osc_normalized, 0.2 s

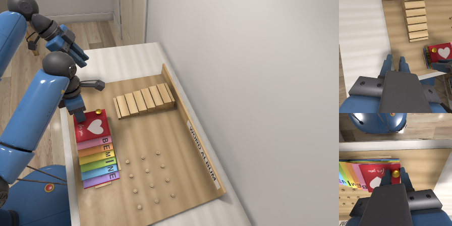R 365 159 72, 0 0 -100, -16 99 0, 28. L 414 342 144, 54 -20 -82, -34 -94 0, 24. Base. Camera 444 -284 692, 30 49 -82, 93 -34 14

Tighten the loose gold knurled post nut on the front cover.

[0.000, -0.002, -0.002, -0.001, -0.013, 0.670, 1.00, 0.000, 0.000, 0.000, 0.000, 0.000, 0.000, 0.49, 0.000, 0.000, 0.000]
